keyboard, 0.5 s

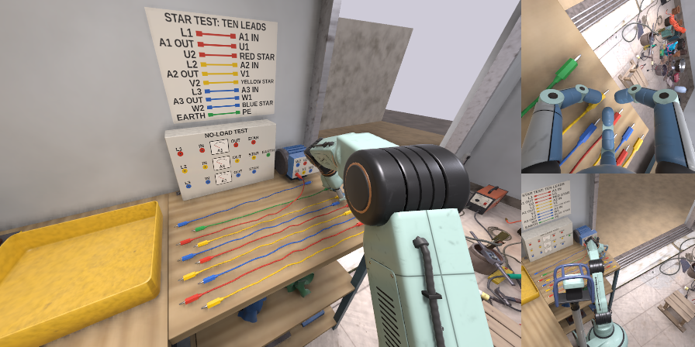R 335 429 579, 57 79 21, 67 -31 -68, 22, tips 0 -19 133, 16 9 133, -17 9 133. Base. Head -24 30. Camera 1307, 0 51 86, 100 0 0

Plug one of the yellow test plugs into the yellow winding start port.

> a3 f19 s1
